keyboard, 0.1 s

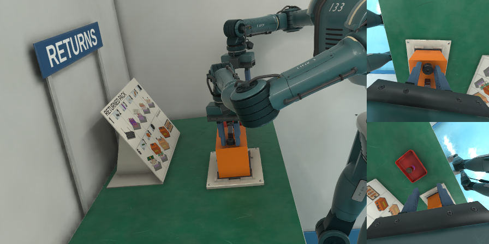R 151 383 1364, 0 100 0, 90 0 -44, 45. L 71 464 1073, 0 100 1, -95 0 32, 33. Base. Camera 593, -5 34 94, 99 15 0

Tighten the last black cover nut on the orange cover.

L> x16
